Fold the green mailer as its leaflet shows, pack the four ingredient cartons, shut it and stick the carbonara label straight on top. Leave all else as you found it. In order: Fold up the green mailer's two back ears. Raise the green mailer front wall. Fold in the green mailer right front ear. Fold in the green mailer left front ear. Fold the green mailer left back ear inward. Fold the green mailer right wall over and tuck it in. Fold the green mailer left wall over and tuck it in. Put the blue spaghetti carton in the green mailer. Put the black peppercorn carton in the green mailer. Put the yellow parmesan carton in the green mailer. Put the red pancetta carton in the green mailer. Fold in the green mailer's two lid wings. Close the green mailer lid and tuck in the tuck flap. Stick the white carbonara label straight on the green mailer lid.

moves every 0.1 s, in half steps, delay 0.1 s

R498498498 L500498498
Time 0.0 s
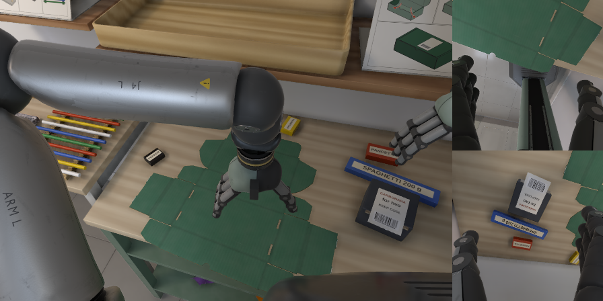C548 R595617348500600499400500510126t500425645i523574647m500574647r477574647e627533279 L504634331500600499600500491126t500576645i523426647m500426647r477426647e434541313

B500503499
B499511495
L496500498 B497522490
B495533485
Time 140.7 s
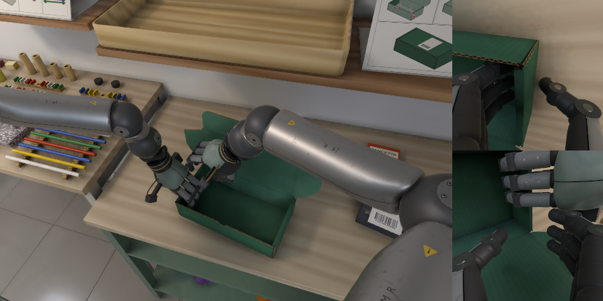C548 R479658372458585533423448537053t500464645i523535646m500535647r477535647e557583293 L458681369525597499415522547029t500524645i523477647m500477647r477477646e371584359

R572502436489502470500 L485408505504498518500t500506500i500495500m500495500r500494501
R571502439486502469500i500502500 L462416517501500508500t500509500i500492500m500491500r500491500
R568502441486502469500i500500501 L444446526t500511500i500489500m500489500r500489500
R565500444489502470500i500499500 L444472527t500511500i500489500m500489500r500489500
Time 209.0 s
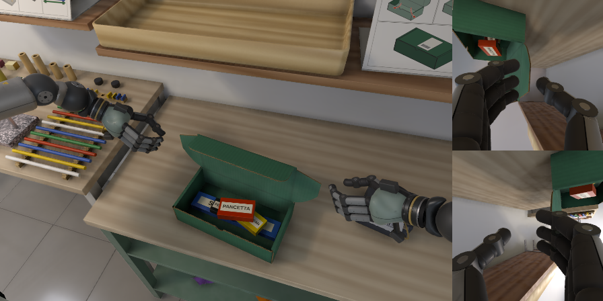C548 R559654350441550564427500432031t500470645i523519647m500519646r477519646e586590229 L441651398583554488515499599022t500520645i523481647m500481647r477482647e337588340

Rt500510497i500494498m500494498r500495498 L534514545
Rt500502500i500500499m500500501r500501500 L521504522
Rt500505500i500501500r500501500
Rt500505499i500499500m500499500r500499500
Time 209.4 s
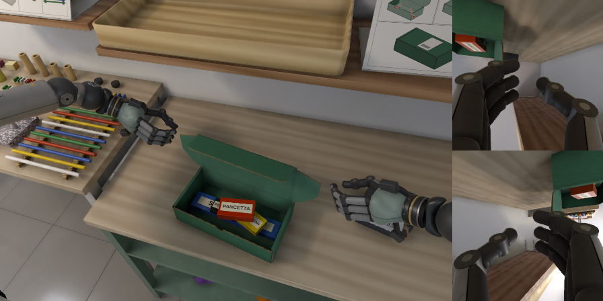C548 R559654350441550564427500432021t500477644i523516645m500517646r477517646e586590229 L447655406586550488513500599022t500521645i523481647m500481647r477482647e346591347

R498498497t500500501i500502501m500502500r500501501
Rt500500501i500501500m500501499
Rt500500501i500502501m500502501
Rm500501500r500501500 L502500499
Rt500501500
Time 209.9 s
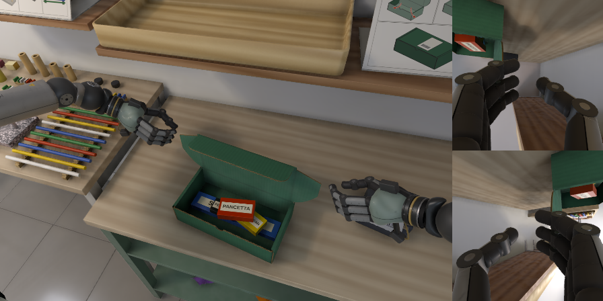C548 R559654349441550564426500432022t500479645i523518646m500518646r477518647e586590229 L447654406586550489513500599022t500521645i523481647m500481647r477482647e346591347

L502498499
hold
hold
hold
R481498512 L520498487
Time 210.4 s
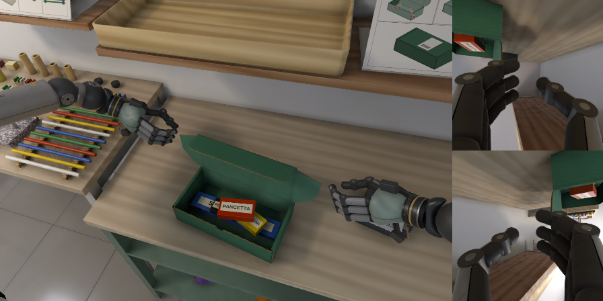C548 R559654349441550564426500432022t500479645i523519647m500519646r477519647e586590229 L447655407586550489513500599022t500521645i523481647m500481647r477482647e347591347

R464498518500502500500 L538498474500498500500
R455500492500510500500 L525500457502490499500
R457500461500518500500 L497500441502482499500
R454498448500522500500r500503501 L485498434500478500500
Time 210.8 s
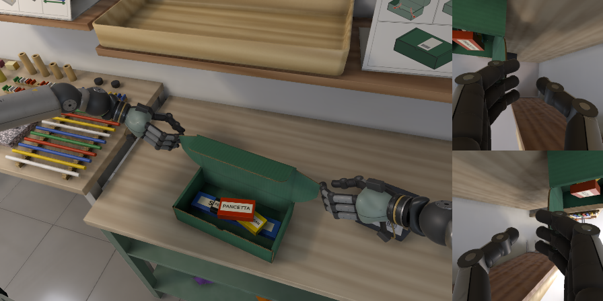C548 R553654350445550567423500436022t500479645i523519647m500519646r477515645e586591229 L452655401586550493508500600022t500521645i523481647m500481647r477485646e345592346

R451498458500520500500r500507502 L494500436500478500500r500494502
R450500476r500509503 L510502447r500491503
R453502492500500500500r500510503 L521504457500502500500r500491503
R458500507500484500500e500490531 L531500470500518500500r500492502e520492521
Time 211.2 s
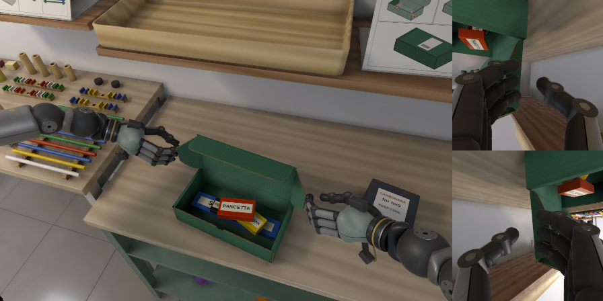C548 R543654342452550572417500445022t500479645i523519647m500519646r477516646e586592218 L451655389587550503496500600022t500521645i523481647m500481647r477484646e334594337

R463500516500472500500r500507502e497486553 L536500478500528500500r500493501e544482537
R471502518500466500500 L534500486500534500500e552484543
R478504514500462500500r500504501 L527502490500538500500
R481502512501460497500r500503501 L523502491500540500500r500498501
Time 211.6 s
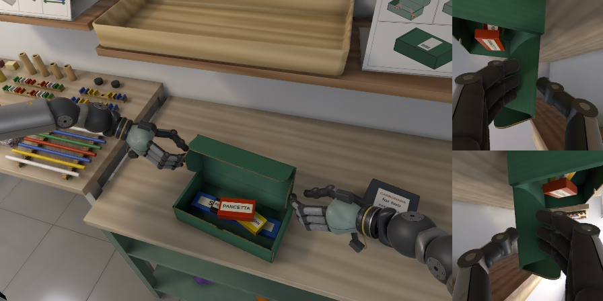C548 R535655346435550558433499426022t500479645i523519647m500519646r477521647e586590230 L459656384585550481521500598022t500521645i523481647m500481647r477478647e344591345

R482500513501464497500 L523500491501536502500
R484498512500472500500r500502501 L521498492501528502500r500499501
R486498508500484500500 L516498492500518500500r500499501
R486498504500498500500 L511498491500504500500
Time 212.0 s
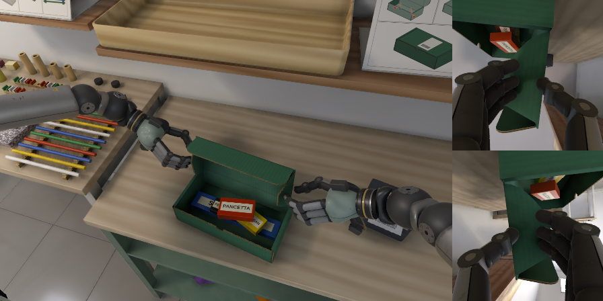C548 R532655348425550544449500414022t500479645i523519647m500519646r477521647e584589240 L463656383579550465541500591022t500521645i523481647m500481647r477479647e353590351

R488496500500508500500t500498500i500502500m500502500r500502500 L506498491500492500500t500502500i500498500m500498500r500498500
R493496497t500493500i500505499m500505500r500506499 L501498494500492500500t500507501i500495500m500495500r500495500
R502496496t500489500i500509500m500509500r500510499 L496498500t500511501i500491500m500491500r500490500
R511500498t500485500i500510500m500510500r500513499 L494498506t500514500i500491500m500490500r500487500
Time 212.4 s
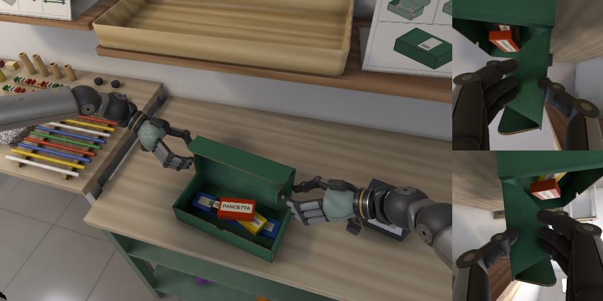C548 R531655348426550546447500415029t500475645i523523646m500523646r477525647e584589240 L463656383580550467538500592030t500525645i523477647m500477647r477475647e353590350

R513500502502500499500t500491500r500511499 L495500508502500499500t500508500i500493500r500488499
R508498505509496495500t500496500i500504500r500508500 L500498507510504496500t500503500r500491499
R504494507515490491500 L502494508517510494500
R499490510524484485500t500501500 L509488506526516489500r500498500
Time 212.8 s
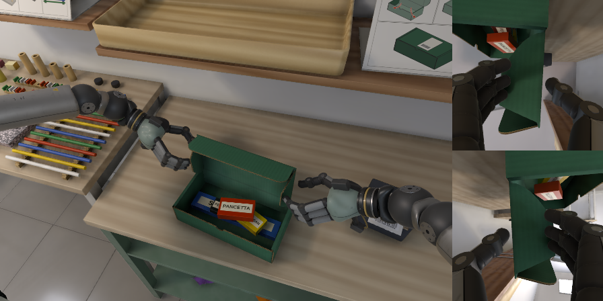C548 R534655349427550546449505414045t500467645i523530647m500530646r477535646e584589240 L462656385580550467540495591045t500532645i523471647m500470647r477465646e353590351

R497488514531480481500r500500501 L515486505534522486500
R491486515538472477500t500501500r500499501 L519486500542528484500r500502500
R486484516543464474500r500497500e487476536 L522484498545534482500r500504501
R483482515544462476500r500496500 L523482495546538479500r500505501
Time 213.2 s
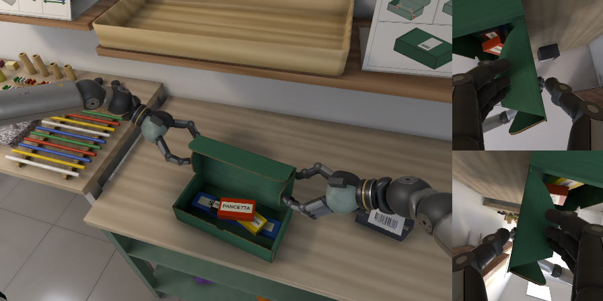C548 R532652353425550544473537411045t500468645i523530647m500530646r477535647e582585245 L466653386579550465556463574044t500532645i523470647m500470647r477464646e358586353

R481482512540464478500r500496500 L520484490541538479500r500505501
R475492494524476485500r500495500 L509490476525524487500r500505500
R471498476510492494500r500495500 L498498462511508495500
R470508462511500495500 L488508453511500495500r500504500
